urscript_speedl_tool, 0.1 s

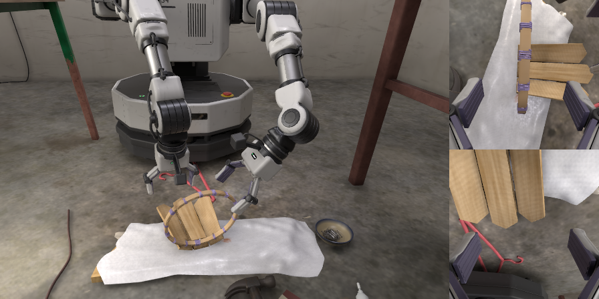R -124 436 671, -9 97 24, -93 1 -37, 96. L 17 389 573, -64 76 -7, -36 -21 91, 90. Camera 567, 1 44 90, 100 -3 0

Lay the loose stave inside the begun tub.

speedl(in_tool([-0.075, 0.141, -0.085, 0.00, 0.00, 0.00]), a=5) # right
rq_move(1) # right
speedl(in_tool([0.000, 0.003, -0.193, 0.00, 0.00, 0.00]), a=5) # left
rq_move(0) # left
